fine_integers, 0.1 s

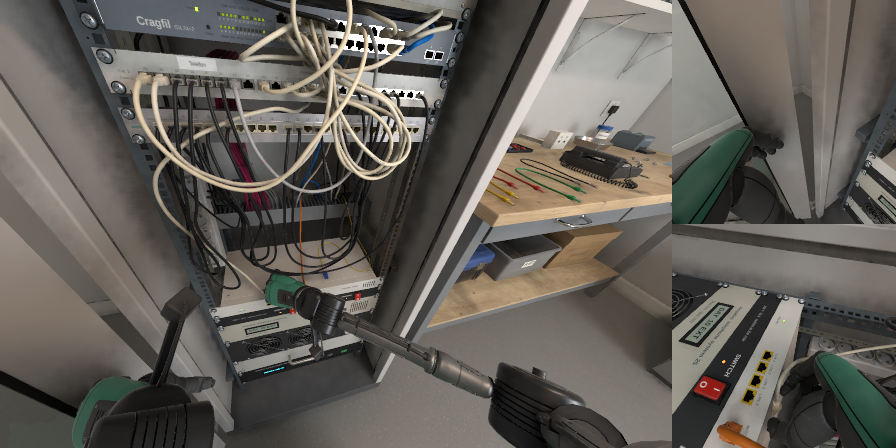R 629 -45 655, 85 -17 -50, 20 98 2, 17, tips 15 24 124, 15 69 125, 6 43 75, -10 40 66, -21 39 59. L 394 145 768, 41 -12 -90, -22 -97 3, 96, tips 15 12 123, 21 -106 124, 4 -106 125, -13 -107 122, -28 -104 102. Camera 219 -27 1169, 75 -28 -60, -28 -96 9
62916,-4457,65528,2218,20894,-1051,1674,1463,2440,12440,1522,6880,12532,618,4348,7477,-965,3982,6611,-2090,3918,5938,39427,14519,76818,29778,-3241,6630,9600,1505,1196,12310,2112,-10563,12424,395,-10617,12530,-1256,-10692,12153,-2811,-10439,10221

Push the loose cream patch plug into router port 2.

62924,-4454,65465,2215,20891,-1050,1672,1472,2427,12442,1457,6883,12585,608,4343,7482,-970,3972,6603,-2066,3917,5943,39413,14513,76821,29778,-3242,6630,9600,1503,1195,12310,2112,-10562,12425,394,-10616,12531,-1257,-10692,12153,-2812,-10438,10221
